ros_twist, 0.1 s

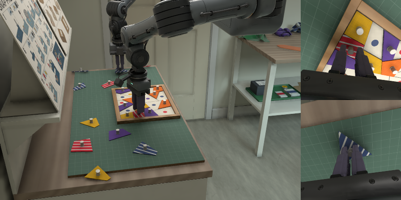R 455 -353 894, 0 0 -100, -100 0 0, 11. L 427 108 896, 0 0 -100, 35 -94 0, 22. Base. Camera 574 1246 1499, -15 -88 -44, -99 17 -1

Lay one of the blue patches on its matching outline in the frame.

right_twist: {linear: {x: 0.004, y: 0.028, z: 0.094}, angular: {x: 0.00, y: 0.00, z: 0.00}}
right_gripper: {position: 0.000}
left_twist: {linear: {x: 0.006, y: -0.001, z: 0.056}, angular: {x: 0.00, y: 0.00, z: 0.00}}
left_gripper: {position: 0.022}
cmd_vel: {linear: {x: 0.000, y: 0.000}, angular: {z: 0.00}}
